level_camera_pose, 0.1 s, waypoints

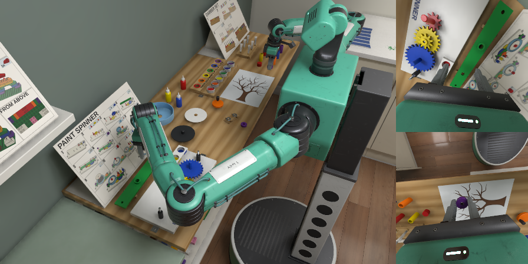R 371 925 1494, 0 100 0, -36 0 -93, 27. L -181 927 862, 1 100 0, -99 1 12, 65. Base. Camera 1050, 0 68 73, 100 0 0
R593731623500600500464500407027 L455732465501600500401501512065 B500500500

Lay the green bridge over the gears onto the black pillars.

R593731624500600499464499407000 L447732465500600500407500536065 B500499500
